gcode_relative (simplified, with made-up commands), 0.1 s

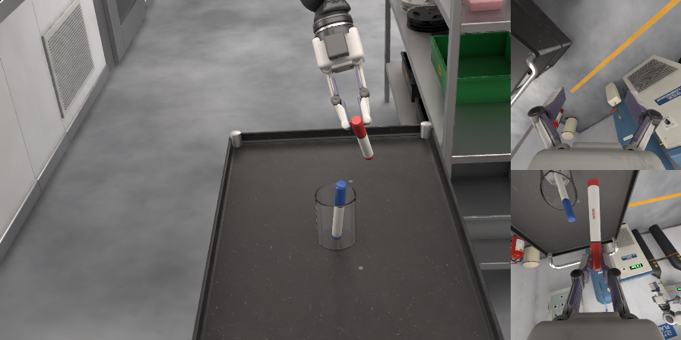R 574 -414 1103, 28 54 -79, -69 69 23, 19. L 680 247 1177, 0 0 -100, 0 100 0, 96. Camera 1316 248 1613, -54 -67 -51, -74 66 -8

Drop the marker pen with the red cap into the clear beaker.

T1 G91 G1 X4.1 Y-7.1 Z2.1 A2.1 B-2.5 C1.7 S0.6
